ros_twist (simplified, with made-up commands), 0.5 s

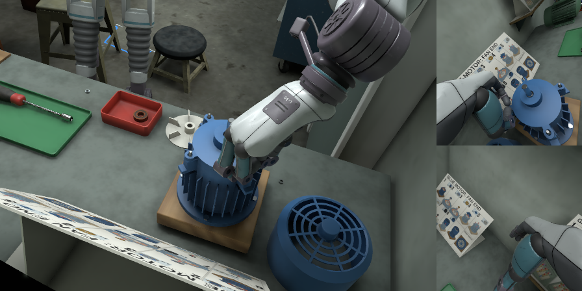R 682 -70 364, 0 0 -100, 100 0 0, 119, tips 21 -14 152, 30 130 154, 6 130 155. L 748 417 179, -1 1 -100, -60 80 1, 0, tips 24 -47 133, 27 -71 136, 9 -55 79. Base. Camera 1102 328 621, -68 6 -73, -4 99 12

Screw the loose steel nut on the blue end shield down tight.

right_twist: {linear: {x: 0.000, y: 0.000, z: 0.000}, angular: {x: 0.00, y: 0.00, z: 0.00}}
right_gripper: {position: 0.119}
right_thumb: {thumb_x: 0.000, thumb_y: 0.000, thumb_z: 0.000}
right_index: {index_x: 0.000, index_y: 0.000, index_z: 0.000}
right_middle: {middle_x: 0.000, middle_y: 0.000, middle_z: 0.000}
left_twist: {linear: {x: 0.002, y: -0.002, z: 0.000}, angular: {x: -0.13, y: -0.03, z: -1.71}}
left_gripper: {position: 0.000}
left_thumb: {thumb_x: 0.000, thumb_y: 0.000, thumb_z: 0.000}
left_index: {index_x: 0.000, index_y: 0.000, index_z: 0.000}
left_middle: {middle_x: 0.000, middle_y: 0.000, middle_z: 0.000}
cmd_vel: {linear: {x: 0.000, y: 0.000}, angular: {z: 0.000}}
